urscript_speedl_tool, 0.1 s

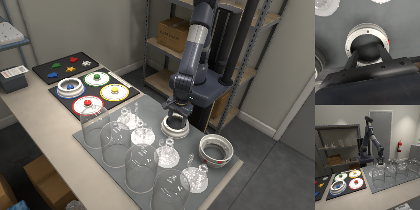R 147 717 719, 0 100 0, -80 0 61, 60. Base. Camera 763, 5 65 76, 100 -8 0

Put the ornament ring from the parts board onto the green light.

speedl(in_tool([-0.001, -0.004, 0.007, 0.00, 0.00, 0.00]), a=5)
rq_move(69)
set_base([0.000, 0.000, 0.00])
